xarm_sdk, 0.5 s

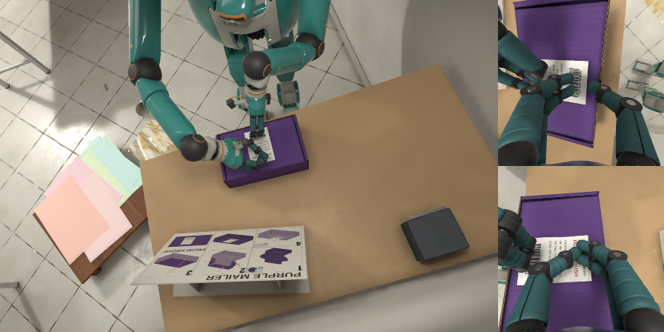R 532 16 105, -11 66 -74, 99 17 0, 0, tips 0 -8 145, 12 2 146, -12 -1 143. L 437 -2 114, 29 -19 -94, -95 -17 -26, 20, tips 0 19 146, 12 -18 147, -12 -18 147. Base. Camera 877 138 1022, -32 -16 -93, 2 98 -18
right.set_servo_cartesian([531.5, 16.3, 105.2, 179.9, -41.9, 99.6])
right.set_gripper_position(0)
right.move_thumb(0.0, -8.1, 144.6)
right.move_index(11.5, 1.6, 146.0)
right.move_middle(-11.5, -1.1, 142.8)
left.set_servo_cartesian([437.4, -1.8, 114.0, -164.6, -13.2, -83.3])
left.set_gripper_position(137)
left.move_thumb(0.0, 19.4, 145.6)
left.move_index(11.5, -18.4, 147.1)
left.move_middle(-11.5, -17.6, 146.7)
base.move(0.0, 0.0, 0.0)

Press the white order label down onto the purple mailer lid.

right.set_servo_cartesian([531.2, 15.0, 98.0, 180.2, -41.7, 99.3])
right.move_thumb(0.0, -6.7, 143.7)
right.move_index(11.5, 0.8, 145.7)
right.move_middle(-11.5, 4.9, 145.8)
left.set_servo_cartesian([438.2, -1.8, 112.6, -164.6, -13.2, -83.4])
left.set_gripper_position(140)
left.move_thumb(0.0, 19.3, 145.6)
left.move_index(11.5, -18.1, 146.3)
left.move_middle(-11.5, -17.5, 146.3)
base.move(0.0, -0.2, 0.0)
